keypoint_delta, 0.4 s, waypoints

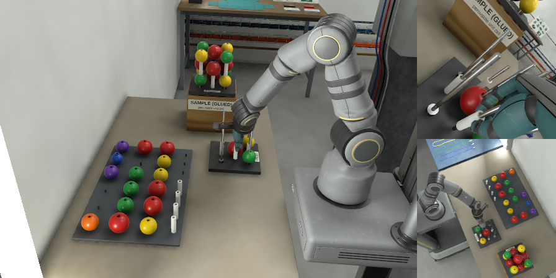R 122 665 1036, -1 100 2, 13 -2 99, 3, tips 13 29 104, 18 49 105, 4 40 104. Base. Camera 747, 2 53 85, 100 -4 0

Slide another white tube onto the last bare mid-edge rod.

R500511500501501504500501495t501505498i500494498m500501500 B500500500
